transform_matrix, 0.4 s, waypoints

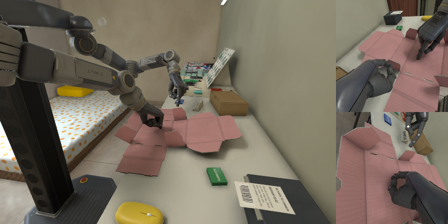R 476 -35 815, 6 -8 -99, 59 81 -4, 0, tips 33 78 95, 29 110 121, 5 40 64, -10 37 58, -22 37 55. L 521 184 872, -27 -25 -93, -75 67 3, 0, tips 33 -78 95, 29 -110 121, 5 -40 64, -10 -37 59, -22 -37 55. Base. Camera 636 -590 1149, -15 91 -39, 99 17 1
right matrix: -0.808 0.587 0.055 0.476 0.582 0.809 -0.084 -0.035 -0.094 -0.036 -0.995 0.815; gripper: 0.000; thumb: 0.033 0.078 0.095; index: 0.029 0.110 0.121; middle: 0.005 0.040 0.064; ring: -0.010 0.037 0.058; little: -0.022 0.037 0.055
left matrix: -0.611 -0.745 -0.267 0.521 -0.703 0.666 -0.251 0.184 0.365 0.034 -0.930 0.872; gripper: 0.000; thumb: 0.033 -0.078 0.095; index: 0.029 -0.110 0.121; middle: 0.005 -0.040 0.064; ring: -0.010 -0.037 0.059; little: -0.022 -0.037 0.055
base: 0.000 0.000 0.000

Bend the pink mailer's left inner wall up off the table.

right matrix: -0.809 0.587 0.039 0.475 0.579 0.807 -0.118 -0.037 -0.100 -0.073 -0.992 0.808; index: 0.030 0.109 0.122; ring: -0.010 0.038 0.059; little: -0.021 0.037 0.055
left matrix: -0.571 -0.776 -0.268 0.513 -0.655 0.627 -0.422 0.202 0.496 -0.066 -0.866 0.870
